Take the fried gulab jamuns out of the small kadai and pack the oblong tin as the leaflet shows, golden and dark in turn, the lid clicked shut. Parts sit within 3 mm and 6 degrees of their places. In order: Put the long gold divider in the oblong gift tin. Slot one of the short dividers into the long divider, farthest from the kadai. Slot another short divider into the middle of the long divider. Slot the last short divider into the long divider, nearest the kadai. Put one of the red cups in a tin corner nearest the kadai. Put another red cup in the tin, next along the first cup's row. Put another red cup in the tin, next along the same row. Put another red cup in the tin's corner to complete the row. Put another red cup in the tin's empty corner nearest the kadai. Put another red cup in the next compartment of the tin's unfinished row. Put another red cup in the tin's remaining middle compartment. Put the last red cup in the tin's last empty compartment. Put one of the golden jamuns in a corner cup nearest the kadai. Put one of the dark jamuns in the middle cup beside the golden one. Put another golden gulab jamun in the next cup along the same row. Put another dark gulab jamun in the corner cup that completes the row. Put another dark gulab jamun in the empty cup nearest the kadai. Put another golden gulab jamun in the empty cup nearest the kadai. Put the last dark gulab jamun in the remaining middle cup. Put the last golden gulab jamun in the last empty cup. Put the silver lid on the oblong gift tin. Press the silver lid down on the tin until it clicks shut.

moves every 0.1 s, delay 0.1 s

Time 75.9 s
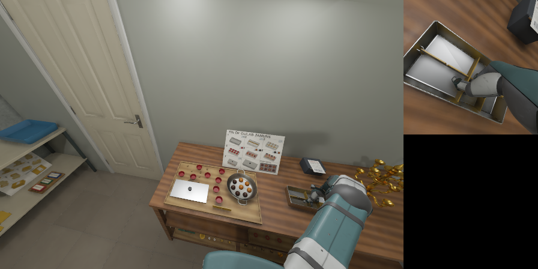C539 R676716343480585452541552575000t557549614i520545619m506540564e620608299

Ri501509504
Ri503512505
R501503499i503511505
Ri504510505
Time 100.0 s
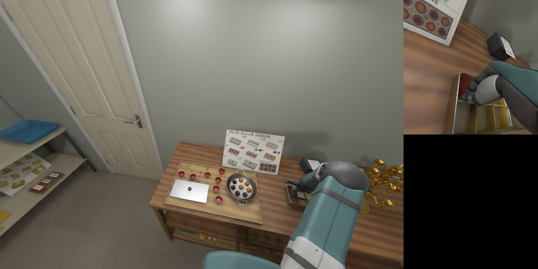C539 R653712362492599491567512573000t515539625i517551626m507544567e605586305

Rt500495500i499504500
Rt500496500
Rt500499500i499505500m500500502
Rt500501500
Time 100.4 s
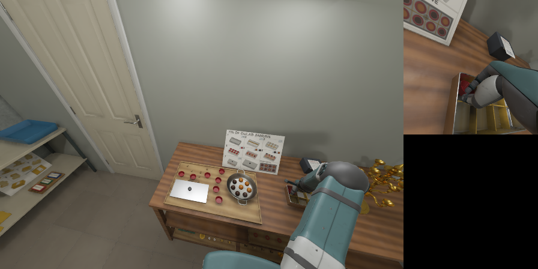C539 R653712362492599491567512573000t515535624i516555626m507544567e605586305

R500498500i500502500m500500502
R500490500m500500502
R499480501m500500502
R495470502500499500500m500500502
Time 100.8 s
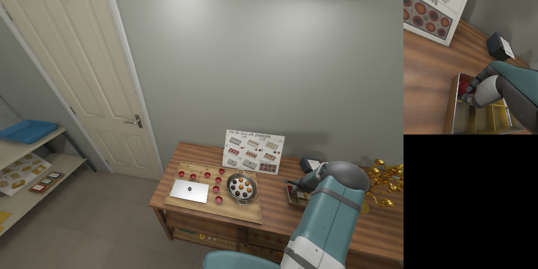C539 R653711362492599491567512573000t515536624i516558626m507544569e605585304

R487466504500497499500m500500502
R469473510501494498500m500500502
R451485517503491498500m500500502
R440495521503489498500m499500502
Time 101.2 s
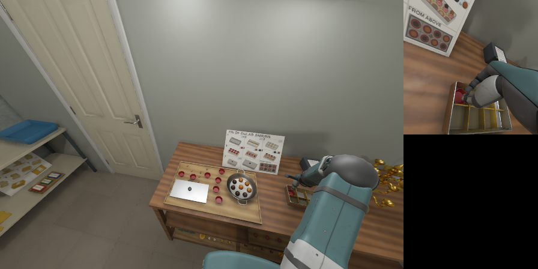C539 R647699365493599492564510576000t515536624i516558626m507543572e599575302

R437499521503488498500
R436500521503487498500
R435500522504487498500m500500501
R435500522504487498500
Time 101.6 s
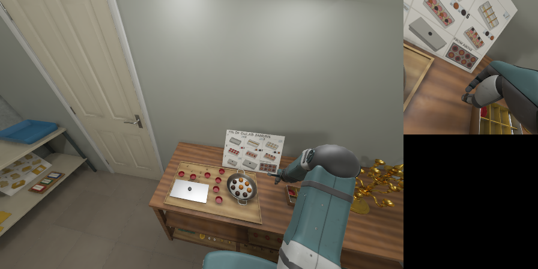C539 R622697373498600496550504586000t515536624i516558626m506543574e587570306

R435500522504487499500
R435500522504487499500
R434500522504487499500
R434501521504487499500
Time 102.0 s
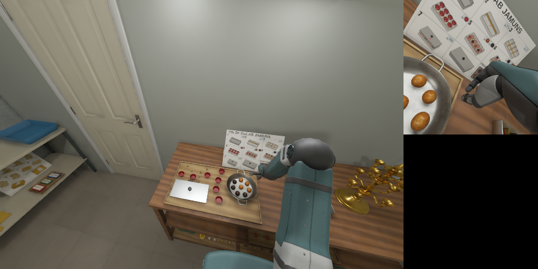C539 R596697382501600502532498595000t515536624i516558626m506543574e575569311

R435501521504487500500
R436500521505487500500
R437501521505488500500
R443506518504489500500
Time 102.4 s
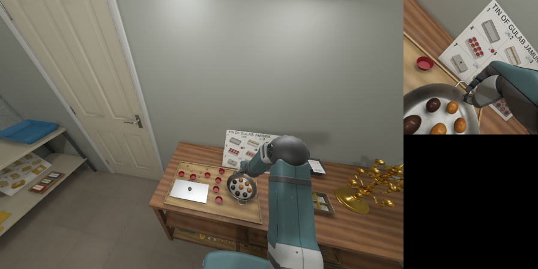C539 R570697391502600508514492599000t515536624i516558626m506543574e563570315

R451511516503491500500
R462513512503493501500
R472512509502495501500
R484507505
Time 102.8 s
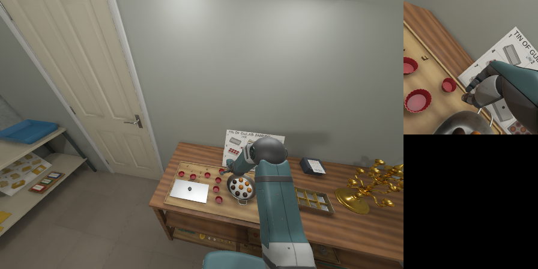C539 R550701397500599513500487599000t515536624i516558626m506543574e553575319

R493503501
R499500500501500500500
hold
R500500500
